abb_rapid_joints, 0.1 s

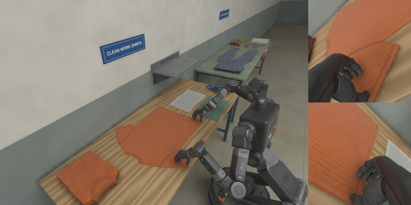R joints 106 18 -105 107 -126 72 -89, 502 16 28, 0 0 -100, 99 14 0, 40, tips 15 19 125, 21 74 125, 4 74 125, -12 75 122, -27 77 109. L joints -18 41 56 129 60 -91 3, 308 491 28, 0 0 -100, -99 -15 0, 40, tips 15 -19 125, 21 -74 125, 4 -75 125, -12 -75 122, -27 -77 109. Torso joints 190. Base. Camera -169 1178 1045, 62 -58 -53, -70 -71 -5
T_ROB_R: MoveAbsJ [106.0,18.1,-105.3,107.2,-125.6,72.3,-89.3], vmax, fine, tool0;
T_ROB_R: g_MoveTo 40.0;
T_ROB_R: Set_thumb [15.3,19.4,124.7];
T_ROB_R: Set_index [21.0,74.3,125.3];
T_ROB_R: Set_middle [4.1,74.4,125.1];
T_ROB_R: Set_ring [-12.4,75.4,121.8];
T_ROB_R: Set_little [-27.4,77.2,109.2];
T_ROB_L: MoveAbsJ [-17.7,41.3,55.7,129.4,59.6,-90.8,3.0], vmax, fine, tool0;
T_ROB_L: g_MoveTo 40.1;
T_ROB_L: Set_thumb [15.2,-19.4,124.7];
T_ROB_L: Set_index [21.0,-74.3,125.3];
T_ROB_L: Set_middle [4.1,-74.6,125.1];
T_ROB_L: Set_ring [-12.4,-75.3,121.7];
T_ROB_L: Set_little [-27.3,-77.2,109.2];
Set_torso [190.4];
Set_base [0.0,0.0,0.0];

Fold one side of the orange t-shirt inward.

T_ROB_R: MoveAbsJ [105.4,17.9,-105.7,106.9,-126.4,72.0,-88.9], vmax, fine, tool0;
T_ROB_R: g_MoveTo 40.1;
T_ROB_R: Set_thumb [15.4,19.1,124.8];
T_ROB_R: Set_index [20.9,74.0,125.3];
T_ROB_R: Set_middle [4.1,74.6,125.2];
T_ROB_R: Set_ring [-12.4,75.2,121.7];
T_ROB_R: Set_little [-27.3,77.0,109.2];
T_ROB_L: MoveAbsJ [-18.0,40.6,55.3,129.1,59.0,-89.9,2.3], vmax, fine, tool0;
T_ROB_L: g_MoveTo 40.2;
T_ROB_L: Set_thumb [15.3,-19.1,124.8];
T_ROB_L: Set_index [20.9,-74.0,125.3];
T_ROB_L: Set_middle [4.1,-74.8,125.1];
T_ROB_L: Set_ring [-12.4,-75.1,121.6];
T_ROB_L: Set_little [-27.3,-77.0,109.2];
